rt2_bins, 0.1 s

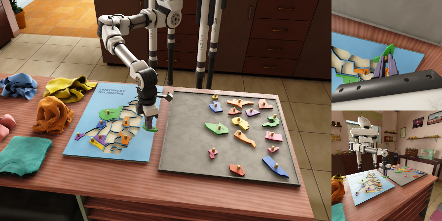R 785 157 854, 0 0 -100, 70 72 0, 9. Base. Camera 1524 566 1631, -70 -32 -64, -41 91 1

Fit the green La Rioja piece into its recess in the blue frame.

0 133 112 125 127 128 118 254 128 128 128
